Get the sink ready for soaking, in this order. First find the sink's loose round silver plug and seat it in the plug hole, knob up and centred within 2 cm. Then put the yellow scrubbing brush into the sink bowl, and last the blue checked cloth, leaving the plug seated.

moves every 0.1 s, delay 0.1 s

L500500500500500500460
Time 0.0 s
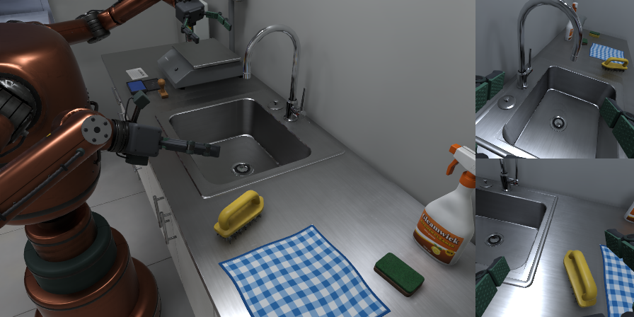C537 R476613410575548546564464432138e379596308 L477594561563536432424510435138e351600606

L502506501501499501460
L507516502502497503460
L514530503504495506460
L520542504506493509460
L527550505508491511460
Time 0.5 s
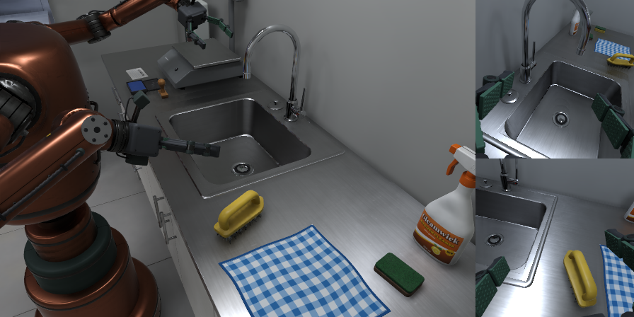C537 R476613410575548546564464432138e379596308 L480601562564541435426509433114e352601606

L531552505509490512460
L535552502509490512460
L539550501510489512460
L543548498510489512462
L546544497510489513500
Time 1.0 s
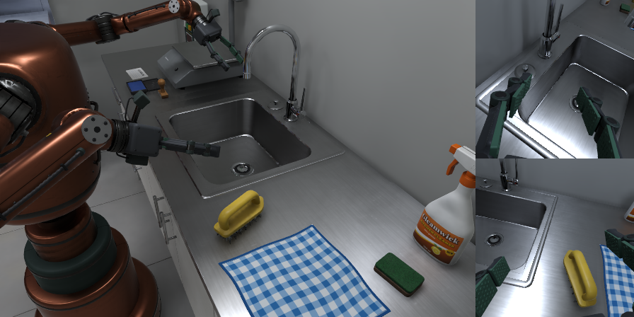C537 R476613410575548546564464432138e379596308 L494623563563560450435506425068e363601602

L549540495510489513500
L551536493510488513500
L552532491510489512500
L552527490509489511500
L545521491508491509500
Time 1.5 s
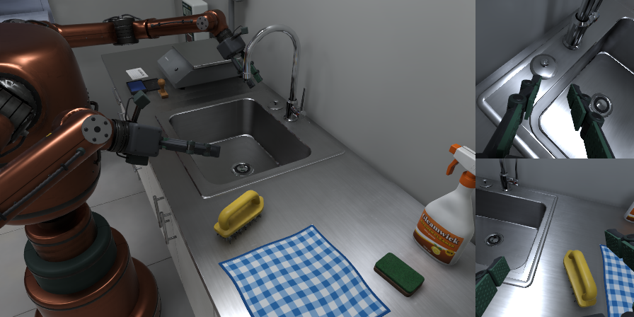C537 R476613410575548546564464432138e379596308 L516639561556576468445505416044e387599589

L535515492507493507500
L522509496505495504500
L511504498
hold
hold
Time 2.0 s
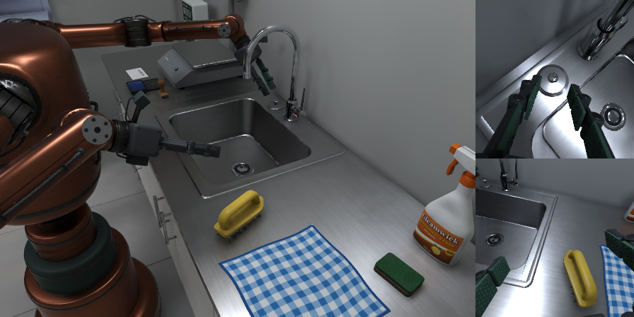C537 R476613410575548546564464432138e379596308 L527644558551583478452507413044e404596572

hold
hold
L505507498
L510514497
L514521495
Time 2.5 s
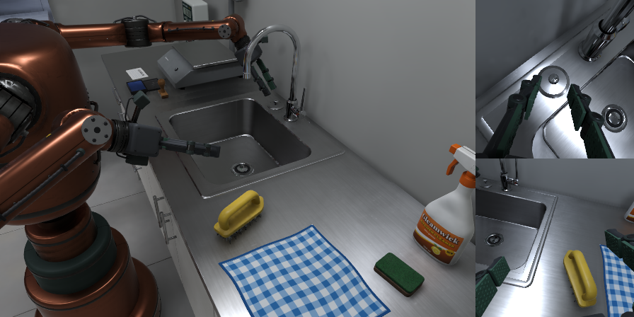C537 R476613410575548546564464432138e379596308 L528645558552583478452507413044e404596572

L515522494
L513521494
L511517496
L507511498
hold
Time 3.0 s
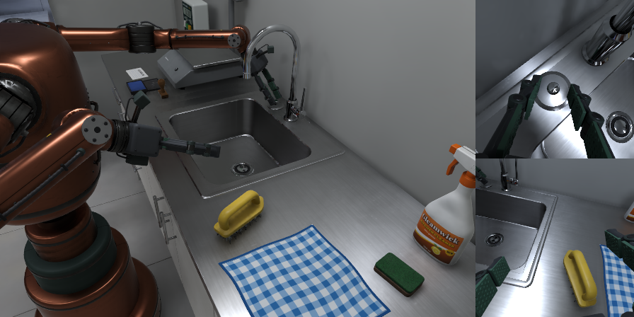C537 R476613410575548546564464432138e379596308 L534654556552583478452507413044e410598562

hold
L500500500500500500460
L499500500500500500460
L500500500500500500460
hold
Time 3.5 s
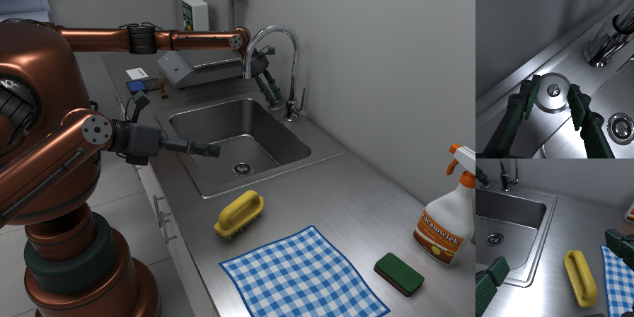C537 R476613410575548546564464432138e379596308 L535655556552583478452507413044e411598560

hold
hold
hold
L499500500500500500461
hold
hold
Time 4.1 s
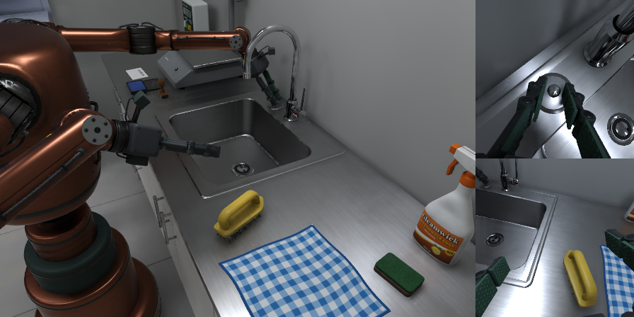C537 R476613410575548546564464432138e379596308 L535655556552583478452507413023e411598560

hold
hold
hold
hold
L500498500
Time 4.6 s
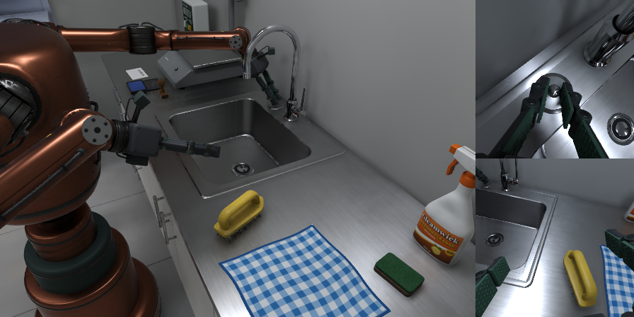C537 R476613410575548546564464432138e379596308 L535655556552583478452507413019e411599560

L499492501
L498485501e498490507
L497478501
L496476502
L497482500
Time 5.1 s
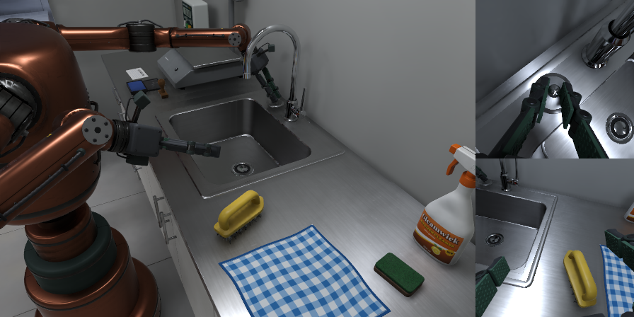C537 R476613410575548546564464432138e379596308 L534650556552583478452507412019e410595563

hold
hold
hold
hold
L491500493500503500500
L482500484500507500500
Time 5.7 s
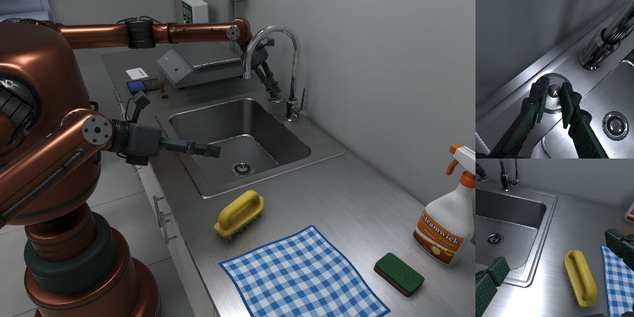C537 R476613410575548546564464432138e379596308 L533647556552583478452507413019e410594563

L470502473500512500500
L461503464500516500500
L457510458499519501500e475513528
L457518456499520501500
L462528457499517501500
